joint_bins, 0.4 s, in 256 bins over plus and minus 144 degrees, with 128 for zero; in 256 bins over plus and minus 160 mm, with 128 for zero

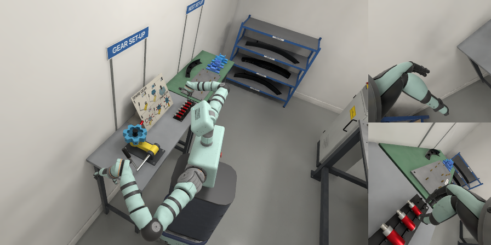R joints 89 125 -109 102 -137 79 -101, 272 -695 106, 0 1 -100, -11 -99 -1, 31, tips 13 18 105, 18 61 105, 3 61 105. L joints 54 91 -22 118 108 -95 73, 477 332 246, 0 0 -100, -100 0 0, 81, tips 13 10 103, 18 -89 104, 3 -89 105. Torso joints 231. Base. Camera 98 860 1301, 8 -72 -69, -96 -25 15

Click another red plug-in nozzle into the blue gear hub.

126 125 123 124 131 122 134 97 128 128 128 128 128 128 128 128 128 128 128 128 128 128 128 128 255 128 128 128 128 128 128 128 128 128 128 128 128 128
